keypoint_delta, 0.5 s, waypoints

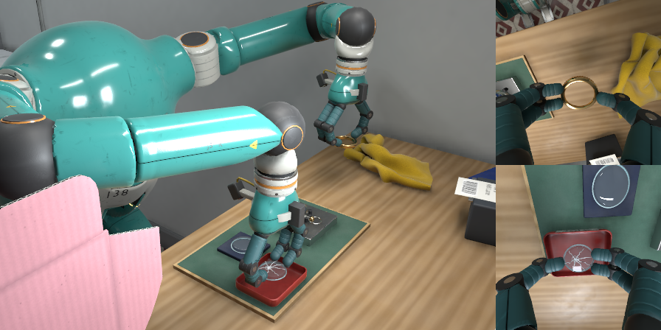R 45 470 601, 1 100 2, 60 -2 80, 35, tips 0 -27 130, 12 25 131, -12 25 130. L 207 397 941, 1 100 0, 81 -1 59, 44, tips 0 33 131, 12 -28 131, -12 -28 131. Base. Camera 501, 1 44 90, 100 -2 0

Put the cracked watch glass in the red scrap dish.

R502511501497500497502500505t500499500i500501500m500501500 L500500500488500491512500509t500486495i500511495m500511496 B500500500
